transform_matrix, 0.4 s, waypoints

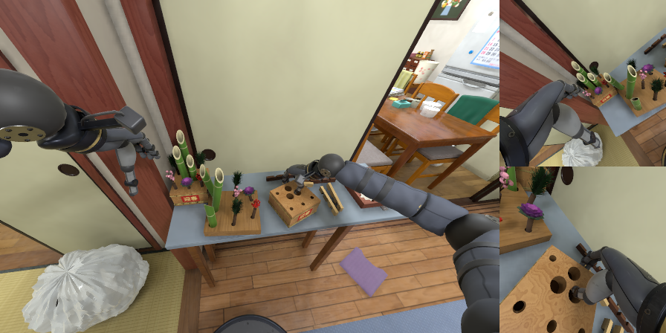R 591 -192 78, 1 1 -100, 88 47 1, 40, tips 17 22 124, 24 77 125, 6 77 125, -10 43 56, -22 41 51. L 437 239 332, 0 0 -100, -100 0 0, 96, tips 15 12 123, 21 -106 124, 4 -106 125, -13 -107 122, -28 -104 102. Camera 144 11 602, 74 -4 -67, -5 -100 1
right matrix: -0.469 0.883 0.006 0.591 0.883 0.469 0.006 -0.192 0.003 0.008 -1.000 0.078; gripper: 0.040; thumb: 0.017 0.022 0.124; index: 0.024 0.077 0.125; middle: 0.006 0.077 0.125; ring: -0.010 0.043 0.056; little: -0.022 0.041 0.051
left matrix: 0.000 -1.000 0.004 0.437 -1.000 0.000 0.003 0.239 -0.003 -0.004 -1.000 0.332; gripper: 0.096; thumb: 0.015 0.012 0.123; index: 0.021 -0.106 0.124; middle: 0.004 -0.106 0.125; ring: -0.013 -0.107 0.122; little: -0.028 -0.104 0.102

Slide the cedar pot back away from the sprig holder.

right matrix: -0.264 0.965 -0.001 0.589 0.965 0.264 -0.003 -0.235 -0.002 -0.002 -1.000 0.078; gripper: 0.025; thumb: 0.016 0.044 0.118; index: 0.022 0.059 0.122; middle: 0.006 0.061 0.121; little: -0.021 0.041 0.051
left matrix: 0.000 -1.000 0.005 0.437 -1.000 0.000 0.004 0.238 -0.004 -0.005 -1.000 0.332
